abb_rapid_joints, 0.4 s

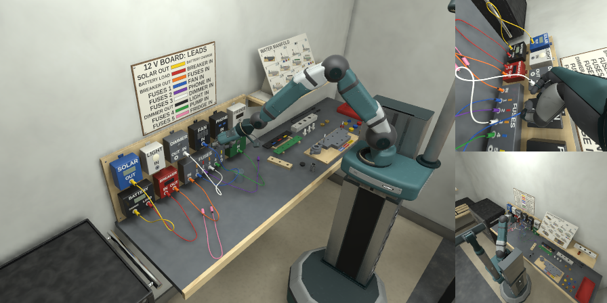R joints 58 34 105 -12 -37, 393 -558 1110, -12 -49 -86, 86 -48 15, 10, tips 17 30 106, 17 65 108, 6 44 74. Torso joints 777. Base. Camera 1275 307 1951, -60 -56 -57, -68 73 0
MoveAbsJ [58.4,34.1,104.5,-12.2,-37.1], vmax, fine, tool0;
g_MoveTo 9.6;
Set_thumb [17.5,29.7,106.1];
Set_index [17.4,64.9,108.1];
Set_middle [6.4,43.7,74.1];
Set_torso [777.5];
Set_base [0.0,0.0,0.0];

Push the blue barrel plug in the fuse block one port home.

MoveAbsJ [57.3,45.7,99.5,-22.0,-60.2], vmax, fine, tool0;
g_MoveTo 9.5;
Set_thumb [16.9,29.9,106.0];
Set_index [17.3,64.7,108.0];
Set_middle [6.3,43.0,73.6];
